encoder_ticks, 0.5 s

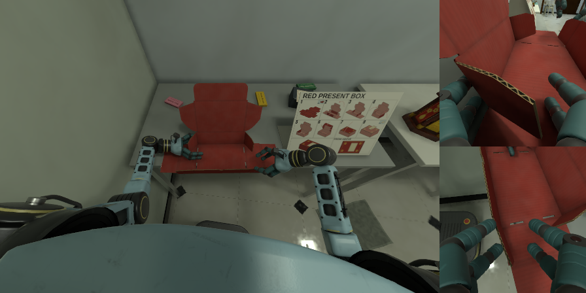R joints -4 17 -4 113 56 -88 17, 408 -124 872, 15 66 -74, 99 -7 13, 40, tips 19 -28 131, 19 28 131, -19 28 131, -19 -21 130. L joints 12 8 16 63 77 -85 -12, 491 170 808, 30 -90 -31, -95 -32 2, 89, tips 19 53 131, 19 -53 131, -19 -52 132, -19 53 131. Torso joints 746. Base. Head 8 58. Camera 118 9 1432, 53 8 -85, 14 -99 0
2005,2237,2006,3335,2680,1044,2241,40,19,-28,131,19,28,131,-19,28,131,-19,-21,130,2182,2134,2225,2762,2921,1075,1916,89,19,53,131,19,-53,131,-19,-52,132,-19,53,131,746,0,0,2048,2140,2706

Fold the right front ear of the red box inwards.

1868,2281,2147,3291,2766,1125,2004,40,18,-29,131,19,28,131,-19,28,131,-19,-27,131,2181,2133,2223,2751,2915,1086,1884,75,19,52,131,19,-46,132,-19,-56,130,-19,48,132,745,0,0,2048,2140,2706
